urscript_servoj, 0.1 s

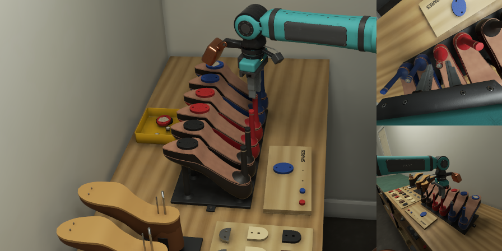R joints 11 -1 94 0 87 -3, 637 -112 207, 0 0 -100, 13 99 0, 29. Base. Camera 216 1468 1174, 32 -77 -55, -94 -33 -8
servoj([0.1902, -0.0170, 1.6373, -0.0025, 1.5213, -0.0570])
rq_move(187)
set_base([0.000, 0.000, 0.0000])

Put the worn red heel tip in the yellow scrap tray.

servoj([0.1893, -0.0179, 1.6532, -0.0024, 1.5055, -0.0561])
set_base([0.000, 0.000, 0.0001])
